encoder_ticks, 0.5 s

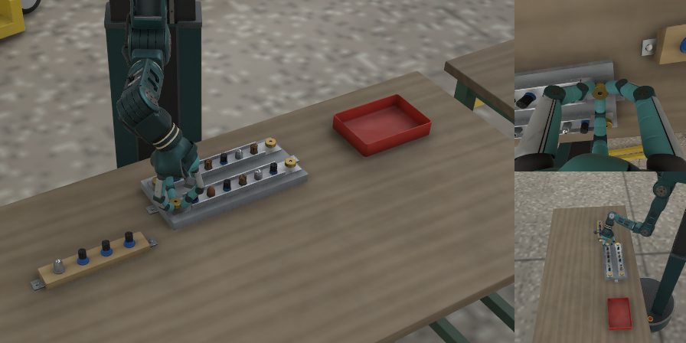R joints 4 3 98 39 -94 103, 409 46 43, 0 -1 -100, -20 -98 1, 19, tips 0 -18 152, 15 9 151, -16 9 152. Torso joints 813. Base. Camera 1784 60 1229, -77 9 -63, 8 100 4
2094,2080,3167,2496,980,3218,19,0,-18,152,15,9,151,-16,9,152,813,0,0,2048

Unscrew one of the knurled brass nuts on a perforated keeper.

2090,2054,3198,2473,1063,3330,24,0,-21,152,18,10,152,-18,11,152,813,0,0,2048
